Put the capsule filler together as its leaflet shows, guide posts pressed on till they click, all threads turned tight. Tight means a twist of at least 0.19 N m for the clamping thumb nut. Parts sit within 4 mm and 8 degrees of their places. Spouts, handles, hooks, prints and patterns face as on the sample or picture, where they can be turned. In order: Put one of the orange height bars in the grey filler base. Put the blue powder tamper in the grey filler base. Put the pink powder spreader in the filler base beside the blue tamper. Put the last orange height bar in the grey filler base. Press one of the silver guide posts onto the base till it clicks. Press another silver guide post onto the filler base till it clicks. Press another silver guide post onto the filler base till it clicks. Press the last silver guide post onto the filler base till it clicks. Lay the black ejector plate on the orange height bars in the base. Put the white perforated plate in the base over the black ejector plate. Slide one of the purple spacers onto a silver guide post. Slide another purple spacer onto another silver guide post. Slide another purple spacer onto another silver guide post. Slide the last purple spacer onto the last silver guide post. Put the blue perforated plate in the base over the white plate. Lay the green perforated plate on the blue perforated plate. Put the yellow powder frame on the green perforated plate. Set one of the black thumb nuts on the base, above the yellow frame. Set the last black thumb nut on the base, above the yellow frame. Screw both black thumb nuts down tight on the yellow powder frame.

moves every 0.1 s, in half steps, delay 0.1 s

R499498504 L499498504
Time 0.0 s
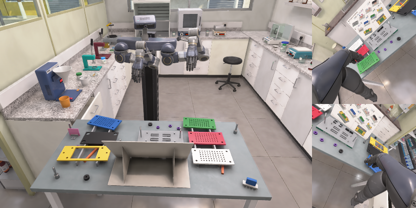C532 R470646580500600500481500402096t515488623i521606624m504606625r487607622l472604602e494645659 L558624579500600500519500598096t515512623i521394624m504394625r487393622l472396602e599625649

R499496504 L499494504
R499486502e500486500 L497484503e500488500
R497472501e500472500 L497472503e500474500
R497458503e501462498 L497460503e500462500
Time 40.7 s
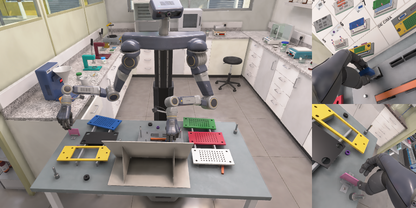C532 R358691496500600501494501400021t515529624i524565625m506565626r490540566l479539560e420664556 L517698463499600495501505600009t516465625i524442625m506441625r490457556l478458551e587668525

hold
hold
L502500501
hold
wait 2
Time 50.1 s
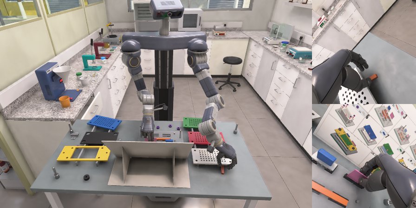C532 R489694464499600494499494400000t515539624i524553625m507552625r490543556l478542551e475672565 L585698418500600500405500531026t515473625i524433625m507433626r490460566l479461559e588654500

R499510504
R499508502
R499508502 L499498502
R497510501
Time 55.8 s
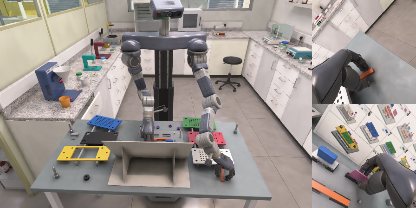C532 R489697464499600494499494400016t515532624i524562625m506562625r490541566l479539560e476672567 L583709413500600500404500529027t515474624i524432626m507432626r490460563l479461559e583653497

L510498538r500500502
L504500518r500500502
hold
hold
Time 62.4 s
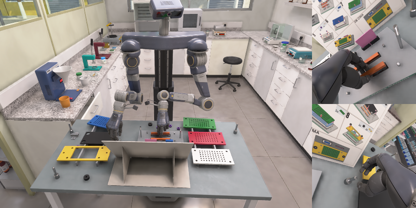C532 R442687465500600500462500407026t515527624i524567625m506567625r490541566l479539560e462675556 L504702490500600499505501600007t515465625i523444626m506444626r490457556l478458551e581670527

hold
hold
L501502503500502500500
L500506504
L503506503
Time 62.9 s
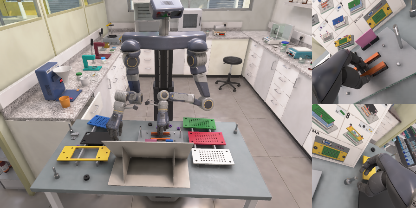C532 R442687465500600500462500407026t515527624i524567625m506567625r490541566l479539560e461675556 L504702490500600499506501600007t515465625i523444626m506444626r490457556l478458551e582670526

L504506501502500501500
L502504501
L502504501
L502506501
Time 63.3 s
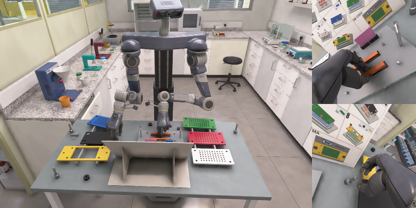C532 R442687465500600500462500407026t515527624i524567625m506567625r490541566l479539560e461675556 L505703490500600500506500600007t515465625i523444626m506444626r490457556l478458551e583670526

L501508503
L501510503
L501498503
L501498503
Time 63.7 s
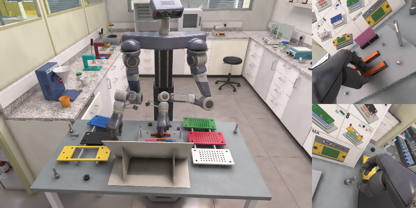C532 R442687465500600500462500407026t515527624i524567625m506567625r490541566l479539560e461675556 L505704490500600500506500600007t515466625i523444626m506445625r490457556l478458551e583670526

hold
hold
hold
hold
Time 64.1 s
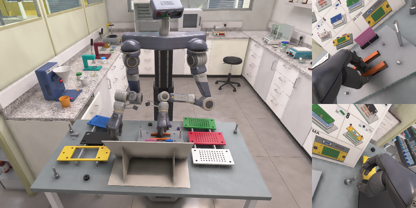C532 R442687465500600500462500407026t515527624i524567625m506567625r490541566l479539560e461675556 L505704490500600500506500600007t515466625i523444626m506444625r490457556l478458551e583670526

R504502501500506500500 Lt500490497i499506498m500504498
R508504501500512500500 Lt500499500i500501500m500501500
R510506502500520500500 Lt500501500i500499500m500499500
R510512502500522500500 Lt500502500i500497500m500497500
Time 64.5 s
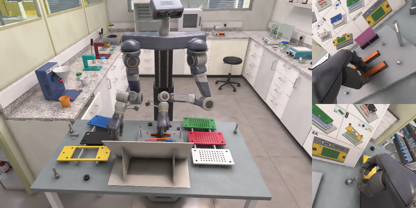C532 R443688465500600500454500411026t515527624i524567625m506567625r490541566l479539560e462675556 L505704490500600500506500600009t515468625i523443626m506444626r490457556l478458551e583670526

R508530501500516500500 Lt500503500i500496500m500496500
R506546502500510500500 Lt500506499i500491499m500491500r500501502l500501501
R503548503 Li500492499m500490500r500502504l500501504
R501544503 Lt500503500m500493500r501503505l500501503
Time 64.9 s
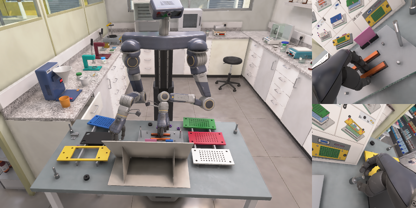C532 R444697465501600500447501415026t515527624i524567625m506567625r490541566l479539560e471674559 L505704490500600500506500600022t515473624i523436625m506436625r490458557l478459552e583670526

R501536503 Lm500498500r500501506l501502505
R499526502 Lt500499500r500500503l500500503
R499512502 Lr500500502l500500503
R499502502 Lr500500502l500500502
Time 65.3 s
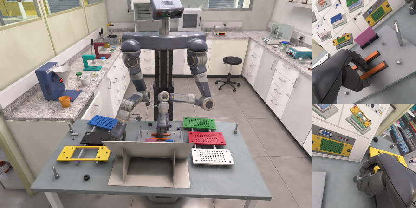C532 R444703465500600500447500415026t515527624i524567625m506567625r490541566l479539560e475673561 L505704490500600500506500600025t515473625i523433625m506434625r490459563l478460557e583670526

hold
Rt500503500i500496500m500496500 Lr500500502l501500501
Rm500495500 Lr500500502l501500501
Ri500495500
Rt500503501i500495500m500495500
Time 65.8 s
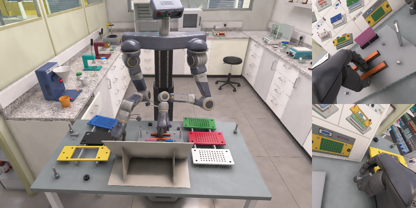C532 R444703465500600500447500415020t515529624i524564625m506563625r490541566l479539560e475673561 L505704490500600500506500600024t515473624i523433625m506434625r490460565l479460559e583670526

Ri500495500m500495500 Ll500501501
Rt500503500i500495500m500495500
Rt500505500i500495500m500495500
Rt500505500i500495500m500495500
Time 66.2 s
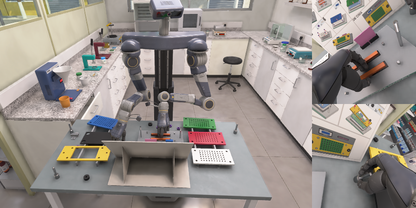C532 R444703465500600500447500415011t515532624i524558625m506558625r490541566l479539560e475673561 L505704490500600500506500600024t515473624i523433625m506434625r490460566l479461560e583670526

Rt500505500i500495500m500495500
Rt500500499i500495500m500500499
Rt500506498i499498499m500498498r500500499l500500499
Rt501512496i499497498m500495497r500500497l501500498
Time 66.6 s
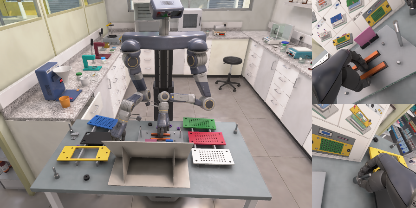C532 R444703465500600500447500415005t515534625i524553626m506555625r490541566l479539560e475673561 L505704490500600500506500600024t515473624i523433625m506434625r490460566l479461560e583670526

Rl501500497
Rt501508498m500497499r500500497
Ri499495498m499497499r500500497l501500497
Rt501507498r500500497
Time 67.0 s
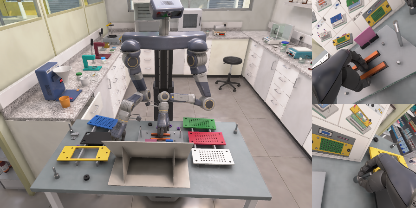C532 R444703465500600500447500415002t515537624i524554625m507554624r490541563l479539557e475673561 L505704490500600500506500600024t515473624i523433625m506434625r490460566l479461560e583670526

Rt501508498m499496499r500500497l501501498
Rr500500497l500500498 L501496503
L501476503
R501496503t502509497i498494498r500501497l500500498 L504452501
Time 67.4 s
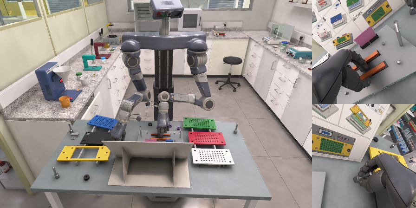C532 R444703465500600500447500415000t515537624i524554625m506552624r490540559l479539554e475673561 L505703490500600500506500600024t515473624i523433625m506434625r490460566l479461560e582670526

R503480503 L518430498500502500500
R509462503500496500500e488504493 L537420492
R531456509500488500500m500497498r499501499l500501499 L564430483498504499500
R556460516500478500500 L585446478498506499500
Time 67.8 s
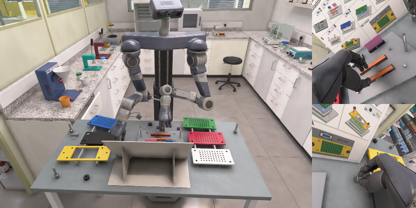C532 R446698466500600500449500414000t515538624i524554625m506552625r491541557l479539552e475673560 L510688488499600500507500600024t515473624i523433625m506434625r490460566l479461560e586669525

R576472524499470502500t501510497i498492497m500496498r499501499 L600466477500506500500
R584484527499468502500t501512496i498491497m500495498r500501499l500501499 L604478477501506498500
R584492527500468500500 L604484477501506498500
R576494524500470500500t502512496r500501499 L596486478500506500500
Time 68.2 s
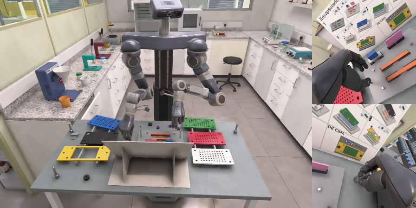C532 R462693470500600500469500405000t515538624i524554626m506552624r490542556l478541551e482670568 L532681482500600500512500599024t515473624i523433625m506434625r490460566l479461560e609658528

R546496515500480500500l500501500 L558492487
R512498507m500495497e479506505 L518496498
Re464512500
R509498503501494498500 L515496495t500501500m500499500
